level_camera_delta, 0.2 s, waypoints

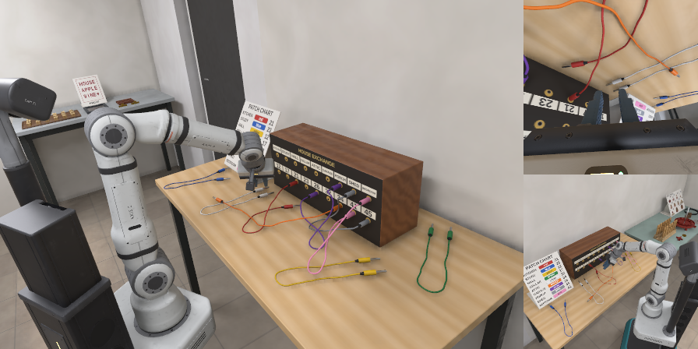R -61 541 1071, 5 82 57, -100 0 10, 24. Base. Camera 682, -5 43 90, 99 11 0

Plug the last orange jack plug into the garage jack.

R468510526500481500500 B500500500
